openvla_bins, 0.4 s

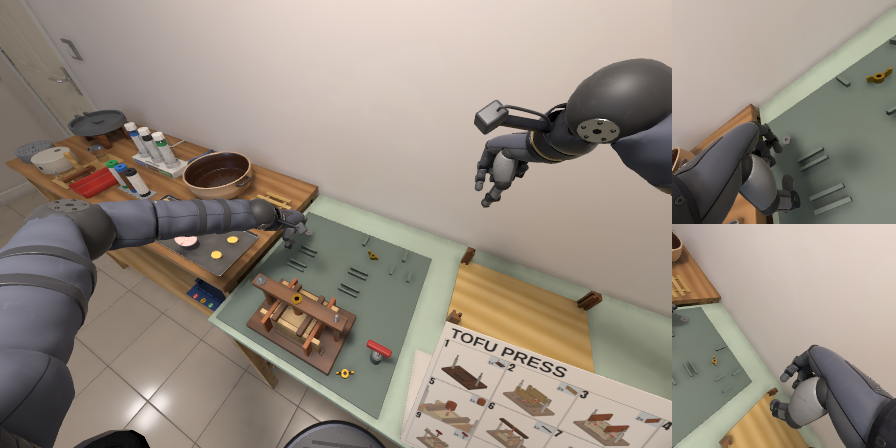R 266 -58 459, 0 69 72, 10 -72 69, 17, tips 15 24 124, 15 69 125, 6 43 74, -10 40 66, -22 39 60. L -124 46 806, 1 69 72, -41 66 -63, 21, tips 17 -22 106, 17 -72 107, 6 -43 74, -10 -40 66, -21 -39 60. Base. Camera 1515, 0 -69 -72

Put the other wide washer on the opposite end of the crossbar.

128 128 128 128 128 128 43 128 128 128 128 128 128 128 128 128 128 128 128 128 128 128 146 113 191 128 93 92 55 128 128 128 128 128 128 128 128 128 128 128 128 128 128 128 128 128 128
